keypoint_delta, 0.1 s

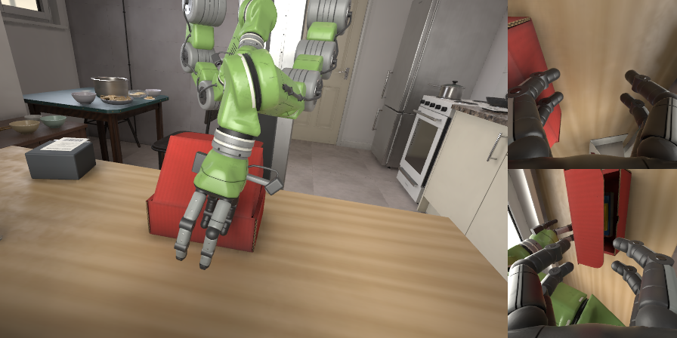R -27 113 590, -11 81 -57, 16 58 80, 55, tips 18 -36 147, 18 35 146, -18 36 147, -18 -36 146. L -55 277 340, -21 97 -14, -16 -18 -97, 85, tips 18 51 147, 18 -51 147, -18 -51 146, -18 50 147. Base. Camera 1103, 3 40 92, 100 -9 0

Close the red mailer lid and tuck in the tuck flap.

R496497475502513509503508523t500500500i500500500m500500500r500500500 L504500502501499495499500504i500500500m500500500r500500500 B500500500
